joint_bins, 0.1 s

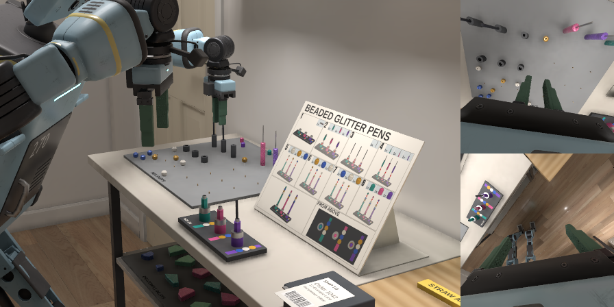R joints 142 57 -86 110 -67 109 -123, 424 -288 1133, 0 0 -100, 0 -100 0, 110. L joints 117 83 -88 102 91 -93 55, 435 503 951, 0 -1 -100, 58 -82 1, 24. Torso joints 407. Base. Camera 688 -1443 1454, -11 95 -30, 99 11 0

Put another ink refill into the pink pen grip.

128 128 128 128 128 128 128 255 126 130 130 115 127 128 112 56 128 128 128 128
